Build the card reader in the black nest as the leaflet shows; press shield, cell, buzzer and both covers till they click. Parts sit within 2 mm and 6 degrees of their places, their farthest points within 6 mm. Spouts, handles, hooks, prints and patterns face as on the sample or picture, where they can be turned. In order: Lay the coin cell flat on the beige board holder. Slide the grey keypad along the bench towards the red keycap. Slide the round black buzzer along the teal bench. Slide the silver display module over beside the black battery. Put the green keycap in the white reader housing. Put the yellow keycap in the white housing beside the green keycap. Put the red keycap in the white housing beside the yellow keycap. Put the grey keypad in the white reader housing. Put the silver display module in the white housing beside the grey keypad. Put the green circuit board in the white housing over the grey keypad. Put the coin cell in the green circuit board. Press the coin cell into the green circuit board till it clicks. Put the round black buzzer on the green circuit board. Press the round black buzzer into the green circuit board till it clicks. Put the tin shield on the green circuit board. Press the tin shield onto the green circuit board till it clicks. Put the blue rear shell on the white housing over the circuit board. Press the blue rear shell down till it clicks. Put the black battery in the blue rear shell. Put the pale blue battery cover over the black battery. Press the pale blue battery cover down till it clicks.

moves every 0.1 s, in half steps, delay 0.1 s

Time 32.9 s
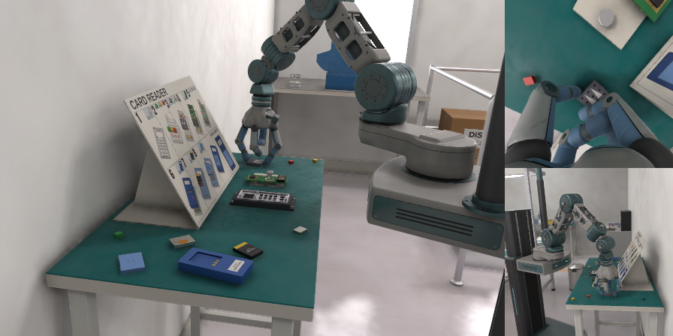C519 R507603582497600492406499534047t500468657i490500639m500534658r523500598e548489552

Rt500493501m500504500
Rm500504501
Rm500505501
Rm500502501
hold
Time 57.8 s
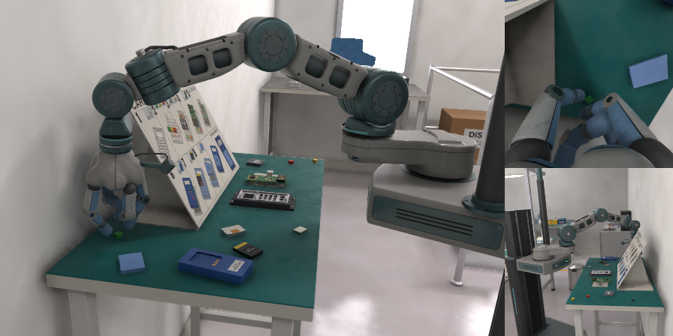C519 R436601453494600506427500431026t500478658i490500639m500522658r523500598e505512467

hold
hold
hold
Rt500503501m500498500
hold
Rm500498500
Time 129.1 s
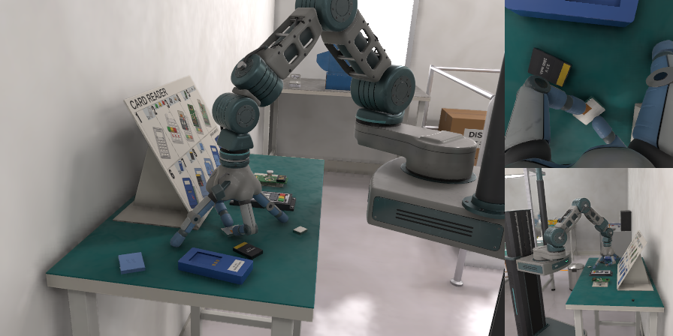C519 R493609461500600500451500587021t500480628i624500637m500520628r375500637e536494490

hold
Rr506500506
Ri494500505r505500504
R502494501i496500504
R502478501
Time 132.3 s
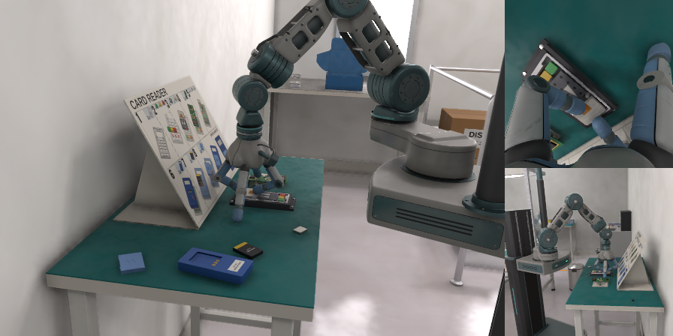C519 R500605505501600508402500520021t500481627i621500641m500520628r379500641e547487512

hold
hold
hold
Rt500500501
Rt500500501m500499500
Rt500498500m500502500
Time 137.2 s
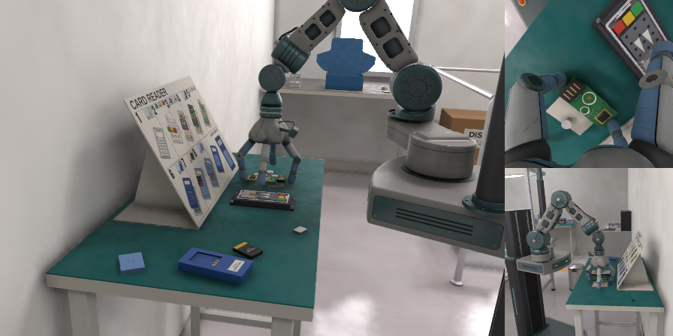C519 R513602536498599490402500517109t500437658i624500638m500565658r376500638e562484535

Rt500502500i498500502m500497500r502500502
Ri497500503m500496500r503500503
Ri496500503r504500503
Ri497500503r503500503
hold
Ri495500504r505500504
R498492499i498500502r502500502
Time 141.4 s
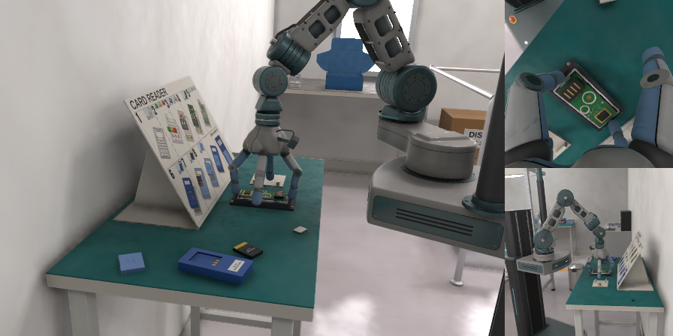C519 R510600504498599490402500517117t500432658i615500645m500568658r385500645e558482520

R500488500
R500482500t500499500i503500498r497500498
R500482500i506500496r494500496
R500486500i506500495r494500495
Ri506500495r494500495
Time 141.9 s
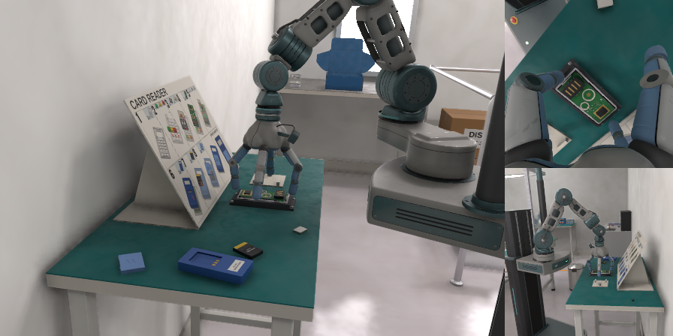C519 R510596504498599490402500517118t500431658i619500643m500569658r381500643e560480521

hold
hold
R502490507t500512500m500489500
R503482518500502500500i501500499r499500499
R507486553503516500500t500511500m500489500
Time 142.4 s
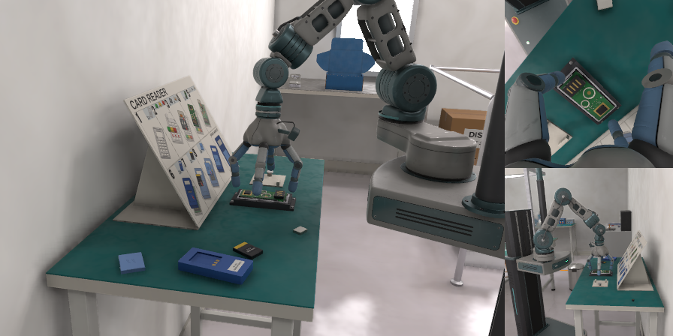C519 R510594505498599490402500518104t500440658i623500639m500562658r377500639e563479522

R511498588506534500500t500512500m500488500
R515510612507550498500t500512500m500488500
R515516624510560495500t500512494m500488499
R515518618508560494500t500512481m500488487
R513518605507554495500t500513473m500488479
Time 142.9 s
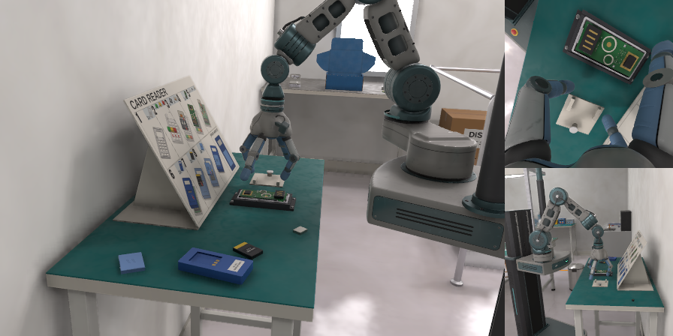C519 R513596531498600496416500554073t500455655i624500638m500548657r376500638e566479529

R513518587505538497500t500512477m500487472
R508518567505522497500t500511486m500489479
R505518544504510498500t500510495m500489488
R503518524t500511498m500490495e495514512
R501512511t500505499m500489498e502512507
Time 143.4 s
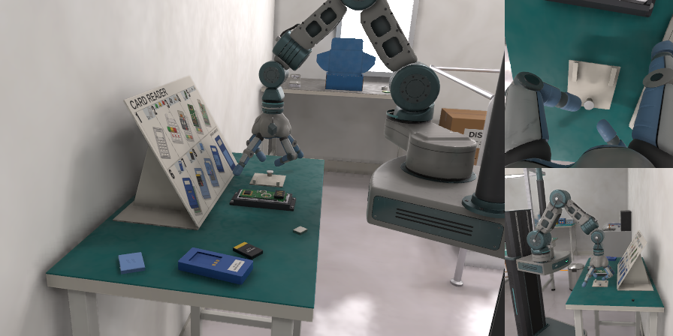C519 R516601550501600500432500574033t500476628i624500638m500528628r376500638e563483537

R500504503t500505500m500494499e502504501
Rt500503500m500495500
Rt500502499m500498498
Rt500505496i496500504m500492494r504500504
Rt500502499i500500501m500497498r500500501
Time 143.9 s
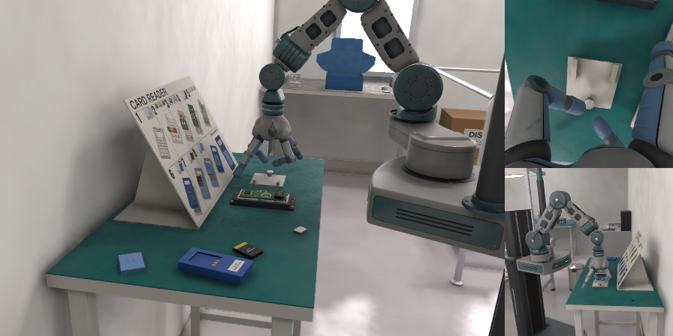C519 R516601550500600500432500573019t500481626i623500638m500520626r377500638e563484537

Rt500504497i495500504m500494496r505500504
Rt500498502i502500498m500503503r498500498
R500502500t500498502m500502503
R500512500499492502500m500503504
R499524502499486502500
R500528503500490500500
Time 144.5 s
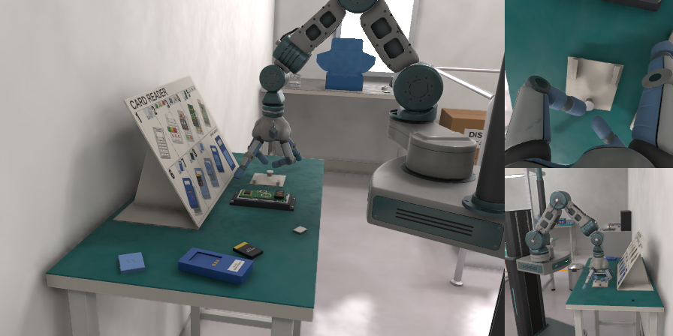C519 R516604550500600500428500570018t500481627i624500638m500519627r376500638e562485538

R499522502500496500500
hold
R500502500
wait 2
Rt500505500m500495500
hold
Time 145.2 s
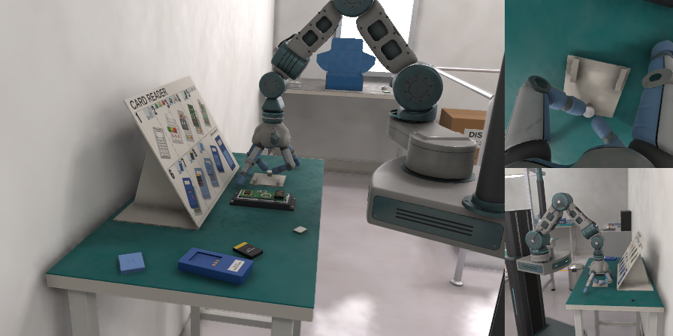C519 R515607550500600500427500569018t500481627i624500638m500519627r376500638e560486539

Rt500505500m500495500
R500502500t500505500m500495500
Rt500500499m500499499
Rt500500499i497500502r503500502
R500502500i496500503r504500504
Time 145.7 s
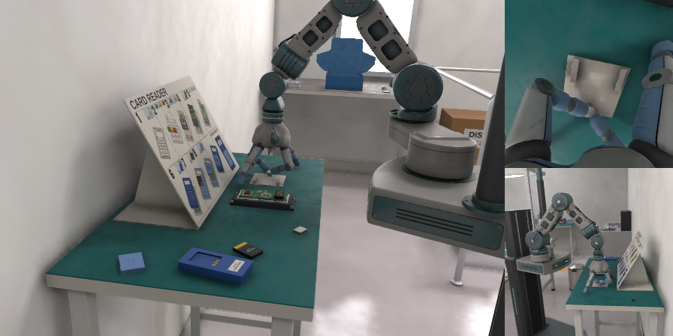C519 R515607550500600500427500569010t500486629i624500638m500515629r376500638e560486539

Ri496500504r504500504
Ri498500502r503500503
Ri498500502
Rr500500499
R500492497i499500500r499500499
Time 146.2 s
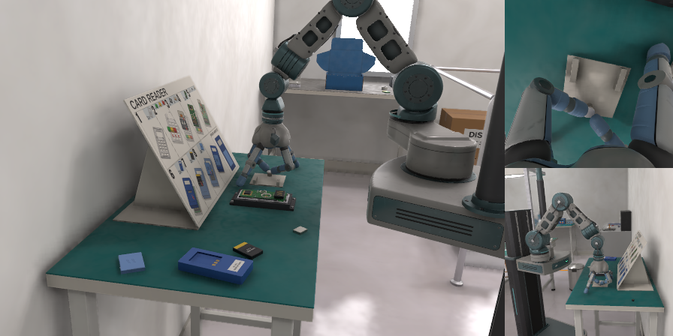C519 R515607550500600500427500569011t500485628i619500642m500515628r381500642e560487539

R500478494i499500501r500500499
R496468473500504500500r502500501
R495468438499510502500
R491478406497516503500
R489490383496522505500i502500498
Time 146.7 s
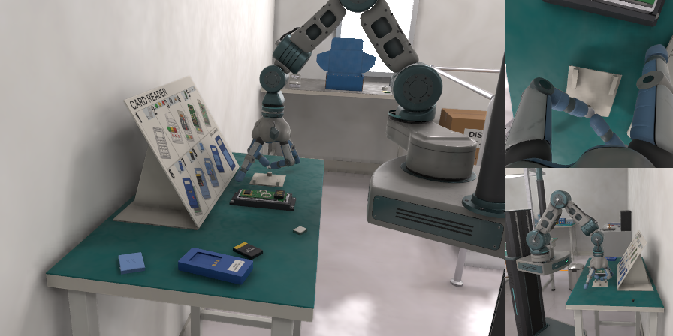C519 R515602544499600500430500571011t500485628i618500643m500515628r382500643e563483535

R487498373496526505500
R488500372496526505500
R492502383495522503500
R491504400496516502500
R491510427499510502500e486508467
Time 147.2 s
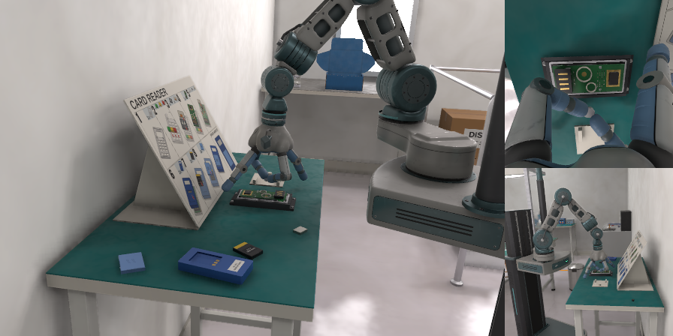C519 R512601512495600497447500584011t500485628i620500642m500515628r383500643e561480521

R495514456
R501512483
R500508494
hold
hold
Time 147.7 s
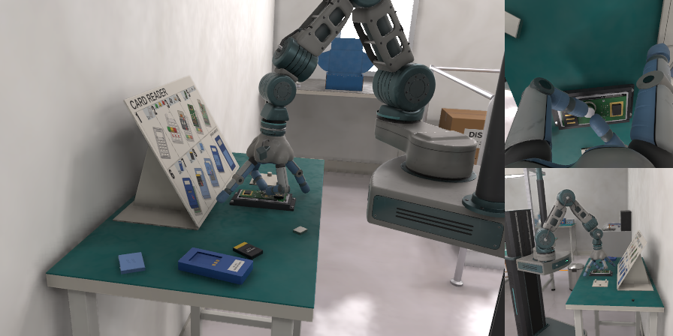C519 R511603501494600497450500587011t500485628i620500642m500515628r383500643e557482515

hold
hold
hold
R500502500502500494500
R499504502505500488500
R497506500505500491500
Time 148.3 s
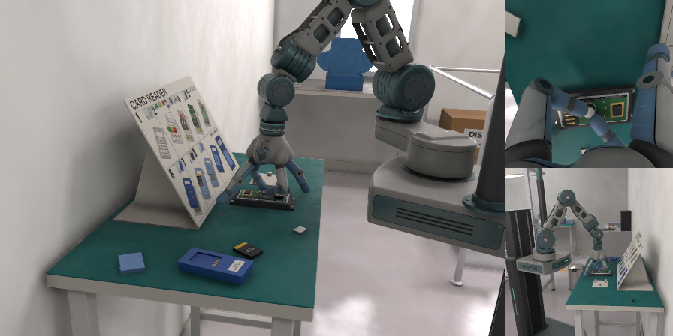C519 R511604501497600498450500587011t500485628i620500642m500515628r383500643e557482515

R500506500
hold
R500504500
hold
hold
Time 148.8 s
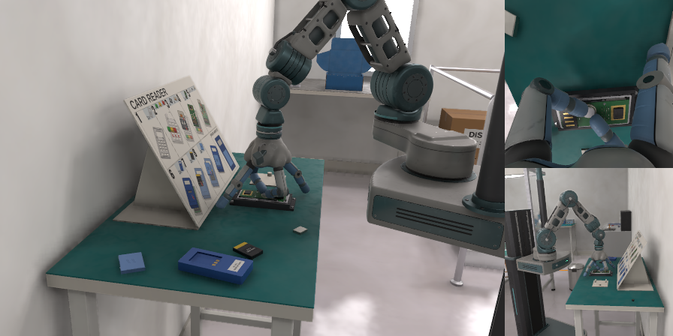C519 R511605501500600500450500587011t500485627i620500642m500515627r383500643e554483514

hold
Rr499500500
Rr499500500
Rt500499500m500501500r501500500
Rt500496500m500504500r501500500
hold
Ri502500499m500503500r497500498
Rm500501500
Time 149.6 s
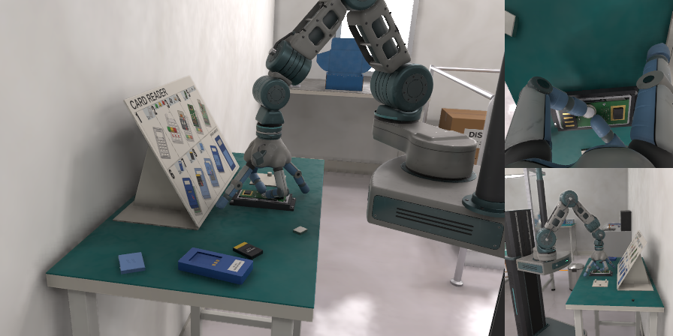C519 R511605501499600500450500587016t500482627i620500642m500518627r383500643e554483514

R500496500i503500498r497500498
R500492500r496500497
Ri502500498
R502498501
Rr499500499
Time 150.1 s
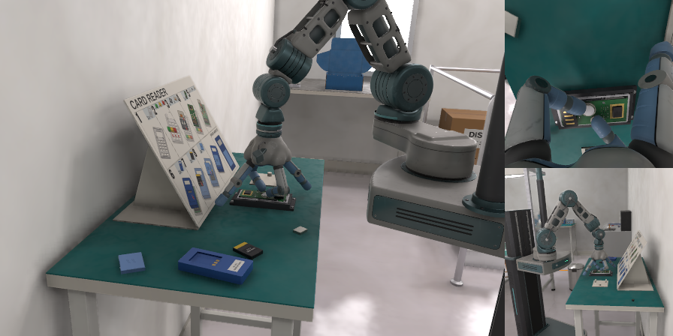C519 R511604501499600500450500587018t500481628i623500639m500519627r377500639e555483514

Ri501500499
Rt500505500m500495500r499500499
hold
Rt500505500m500495500
Rt500505500m500495500
Rt500505500m500495500
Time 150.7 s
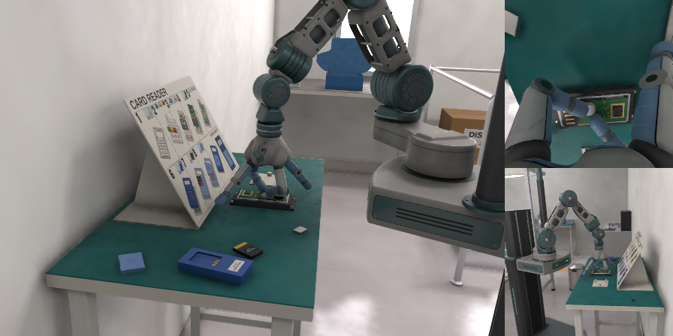C519 R511604501499600500450500587008t500487628i624500638m500514627r376500638e555483514

Rt500505500m500495500
Rt500505500m500495500
Rt500501499m500499499
Rt500501499i499500501m500499499r503500502
Rt500501499i498500502m500498499r504500504
R500500500501498498500m500498499r504500504
Ri498500502r503500503
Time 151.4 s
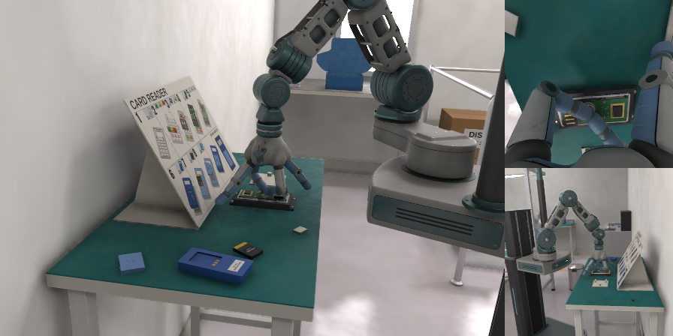C519 R511604501499600500450500587000t500492627i623500639m500509627r378500640e555483514

R500504500
R502506501r500500499
R502510501i499500501r499500499
R500512500r500500499
R500514500r502500502
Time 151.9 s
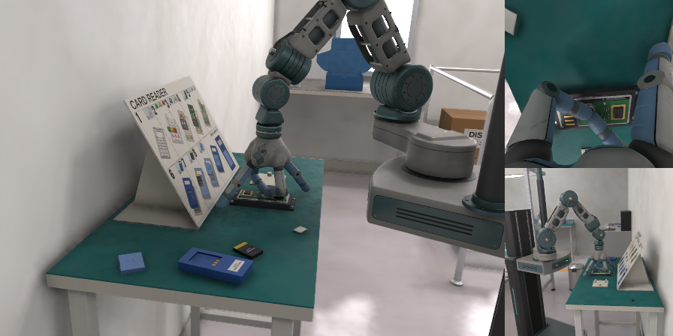C519 R511605501500600500450500586000t500493627i621500641m500508627r380500642e554483514

R500516500r502500502
R500520500
R500522500
R500526503
R500530503r499500499
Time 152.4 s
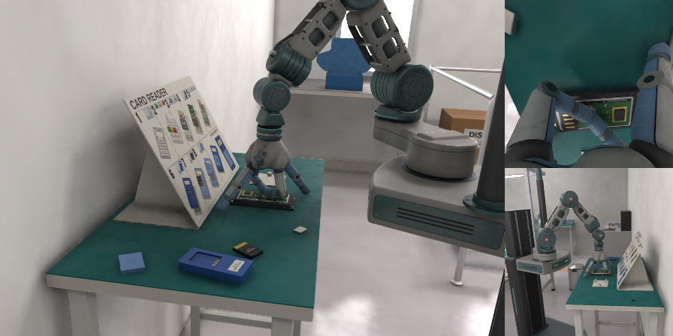C519 R511606501500600500450500586000t500493624i621500641m500508624r382500643e553484514

R500532503
R497502500500500500500
R499500502r501500500
Rr501500501
R502508501500500497500
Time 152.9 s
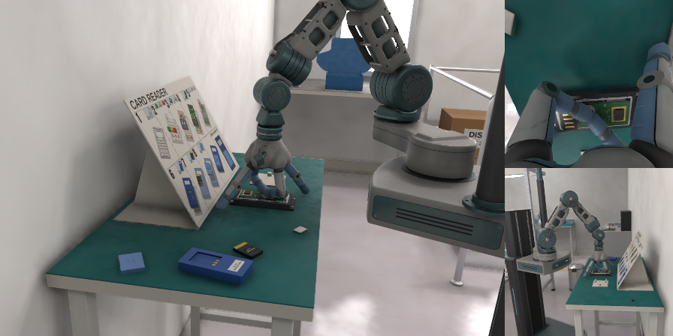C519 R511606501499600500449499586000t500493625i621500641m500508625r381500643e554483514

hold
hold
R502494501r499500499
R502480501r498500498
R502470501
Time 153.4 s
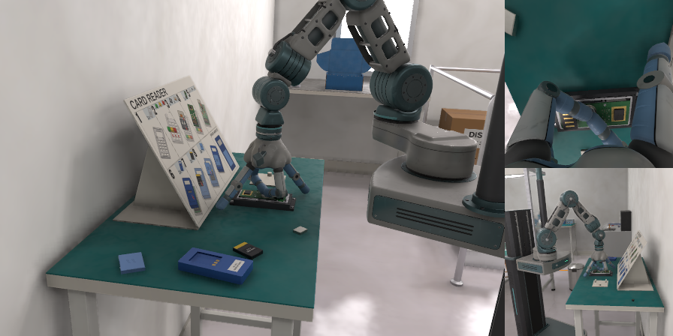C519 R511605501500600500449500586000t500493627i621500641m500508627r382500643e554483514

R502470501r501500501
R500482500
hold
Rr499500499
R500500500r498500498
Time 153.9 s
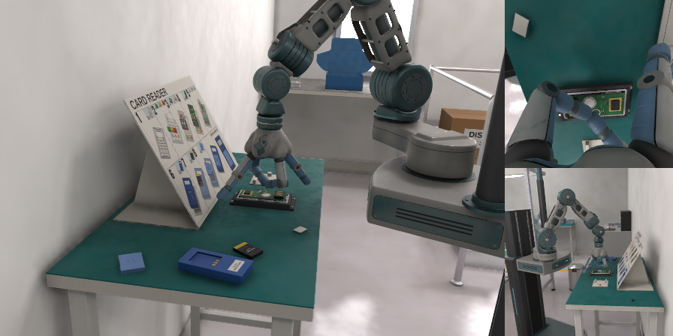C519 R511600501500600500449500586000t500493628i621500641m500509628r382500643e557480515

R500496500
R500486506t500499500i501500499m500501500r498500498
R504476517500502500500t500495500i502500498m500504500r497500497
R517474551t500492500i503500497m500507500r496500497
R530480588500504500500
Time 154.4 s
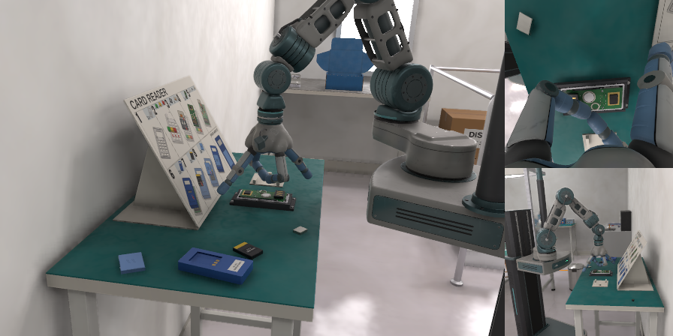C519 R512596504500600500450500587002t500490628i622500640m500510628r379500640e559479516

R539490615500510500500
R543498626500518500500
R544502630501524498500
R543504631501526498500
R543504631500528500500
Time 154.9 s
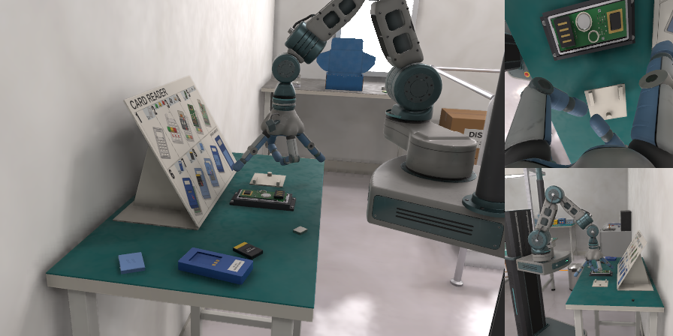C519 R524594539500600500465500594012t500484628i624500638m500516628r376500638e572477532

R543504631500528500500
R543504631503528500500e527514552
R539504630503528500500
R524504623500526500500
R499506612500524500500
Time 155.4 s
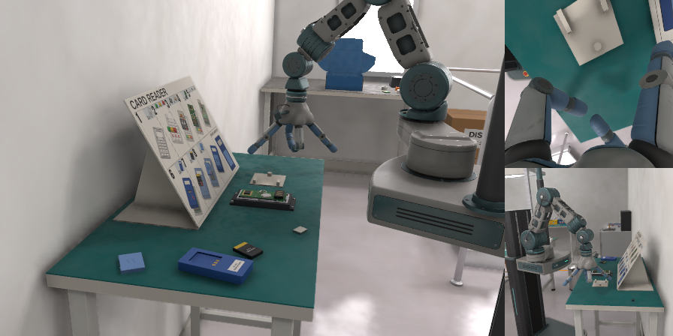C519 R533595570500600500488500599012t500484628i624500638m500516628r376500638e578479543

R465506594503522500500
R434506575503522500500
R402506553503524500500
R381506538502526501500
R383506524502524501500
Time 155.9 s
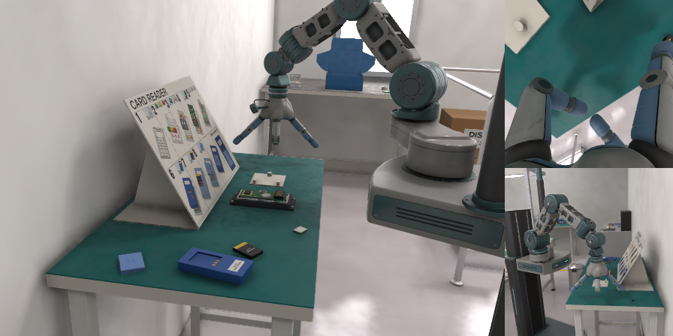C519 R515597592500600499512501599012t500484628i624500638m500516628r376500638e562491557

R396504517502520501500
R413504513502514501500e439546506
R424504512502510501500e449542504
R431506510502508501500e451542503
R433508511e451544503
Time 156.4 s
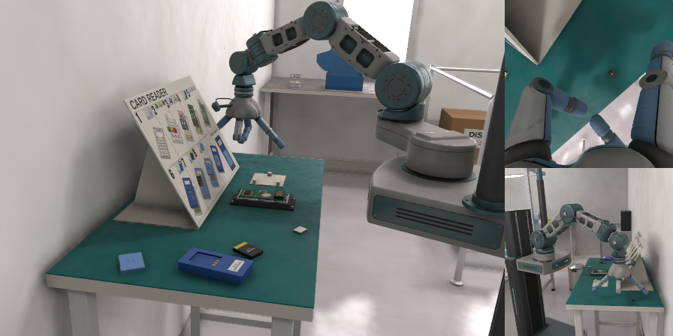C519 R494598596500600500524500597012t500484628i624500638m500516628r376500638e548501558

R433514511
R438518511
R458524506
R479524503
R495514503
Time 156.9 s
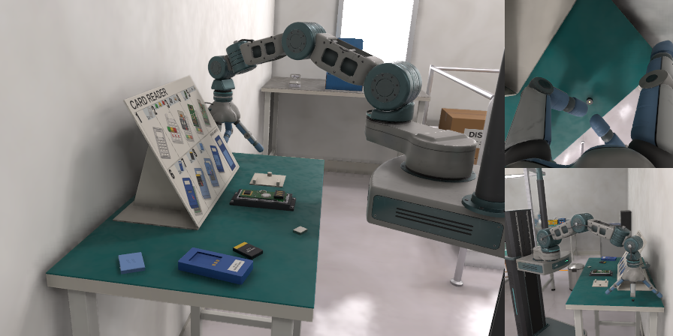C519 R479603598500600500525500597012t500484628i624500638m500516628r376500638e535514559

hold
hold
hold
hold
R501512498500496500500
R503522500500492500500
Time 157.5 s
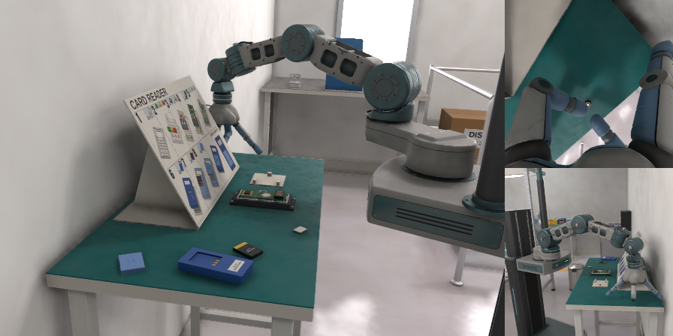C519 R479604599500600500525500597012t500484628i624500638m500516628r376500638e534515559

R503532500500490500500
R502536501500492500500
R500530500500494500500
R501526498i501500499r501500501
R501526498
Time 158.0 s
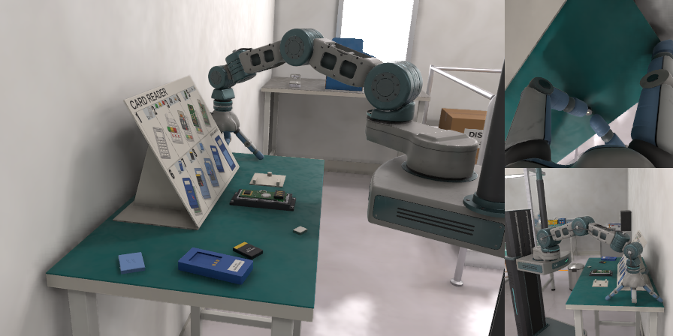C519 R479609599500600500520500598012t500484628i625500637m500516628r374500636e534518560

R501526498r503500503
hold
Ri499500501r504500503
Rt500505500i498500502m500495500r503500503
hold
Rt500505500m500495500r503500503
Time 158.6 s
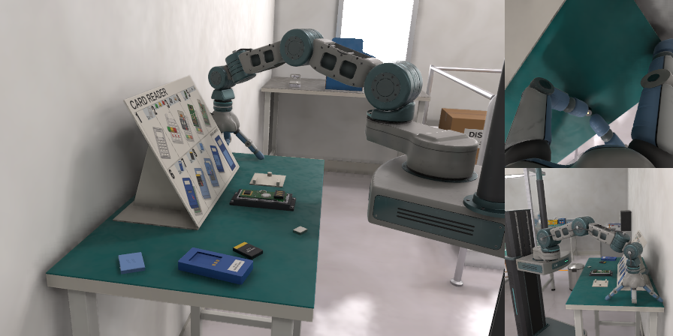C519 R479610599499600501520499598008t500487628i626500636m500514628r373500635e534519560

Rt500505500m500495500
Rt500501499m500499499
Ri497500503r505500504
Rr505500505
Ri496500504r506500506
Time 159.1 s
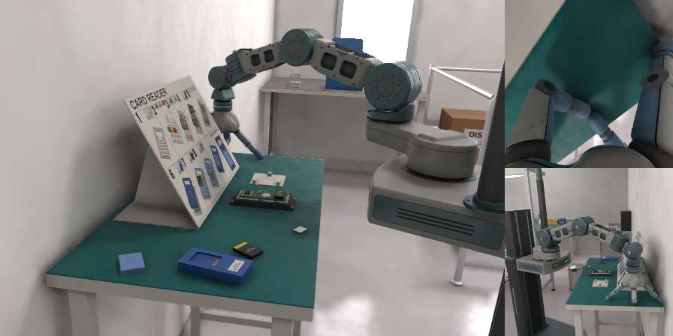C519 R479610599499600501520499598004t500489628i625500637m500512628r373500635e534518560

hold
R503522500
R501510498
R504494498
R507474498
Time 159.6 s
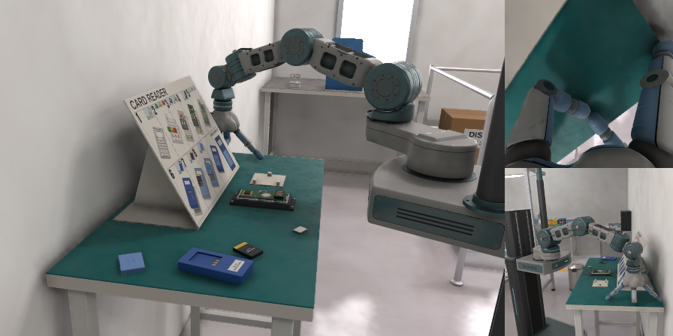C519 R479609599500600500520500598004t500489628i625500637m500512628r374500636e534518560

R511458496
R522454495
R534460494
R542468494e540460500
R546476492
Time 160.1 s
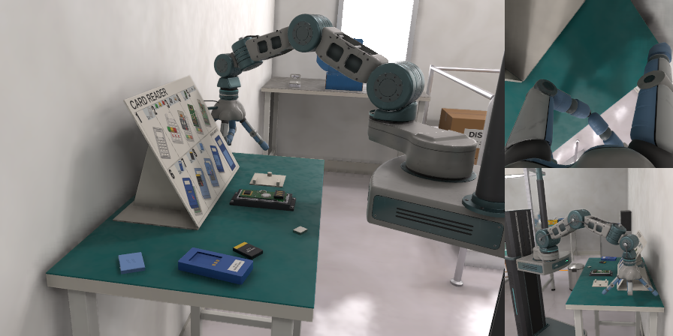C519 R485599598500600500518500598004t500489628i621500641m500512628r379500640e539509559

R549486492
R550490490
R554494489
R564494489
R585496486500492500500
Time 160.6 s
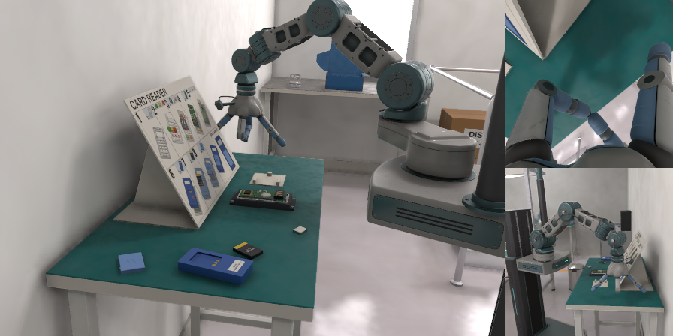C519 R500596595500600500518500598004t500489628i621500641m500512628r379500641e553497557

R605498482500484500500
R614498474500478500500
R611500466498474499500e584462482
R588500452498474499500
R566498438498478499500
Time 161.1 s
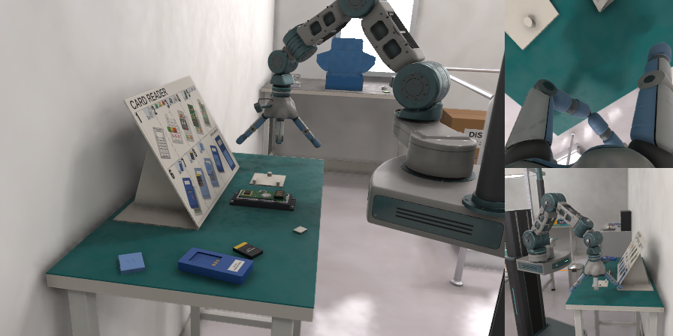C519 R526596588499600501501499600004t500489628i621500641m500512628r379500641e570487554

R533498421498478499500
R509500406498476499500
R484500389498472499500
R463500377498470499500
R453500370500468500500
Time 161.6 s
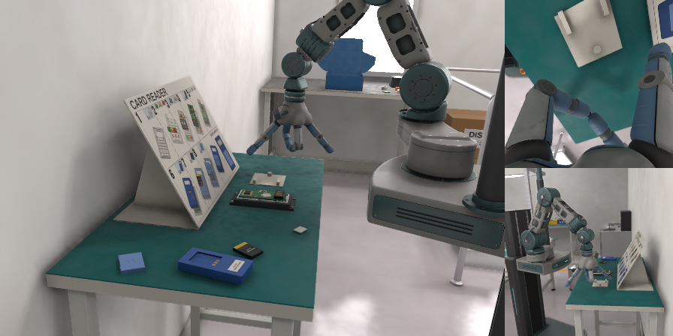C519 R530595564499600500477499597004t500489628i621500641m500512628r379500641e577480543

R453500368499468502500
R453498368497470500500
R451500369497474500500e466506453
R453502370500484500500e462508449
R457506374500494500500
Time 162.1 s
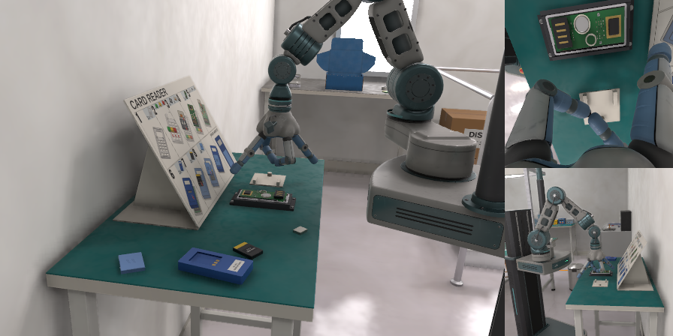C519 R517595528499600500453500588004t500489628i621500641m500512628r379500641e569478529

R460516393
R468526417
R484530454
R494528482
R498518499
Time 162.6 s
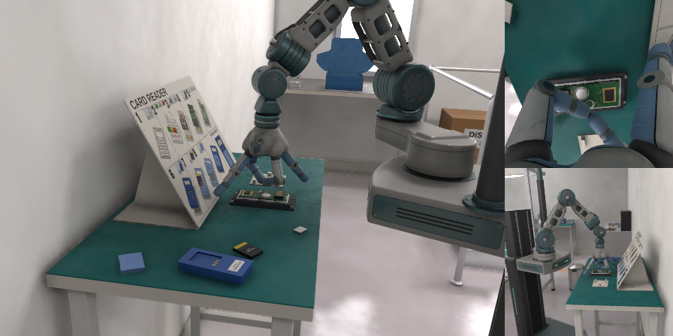C519 R509601507499600500452500588004t500489628i621500641m500512628r379500641e557481518

hold
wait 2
R500500500
hold
hold
R498500499500478500500
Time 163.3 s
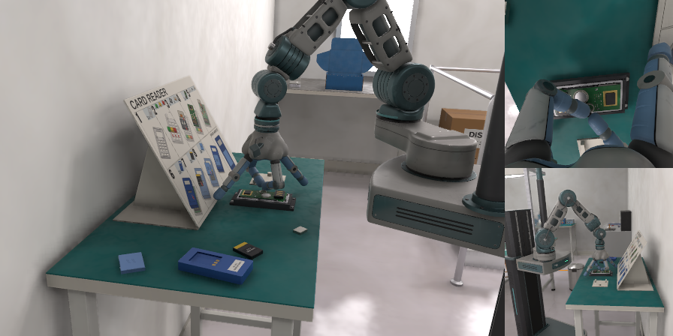C519 R509602507499600500452500588004t500489628i621500641m500512628r379500641e556482517

R496498499501462498500
R496498499501472498500
hold
R500502500500498500500
hold
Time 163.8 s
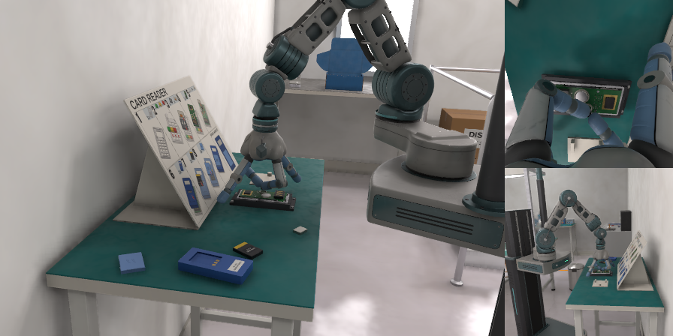C519 R509602506499600500436500577004t500489628i621500641m500512628r379500641e555482517

R500500500
hold
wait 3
R501502498500502497500
R501504498500504497500
R500506500
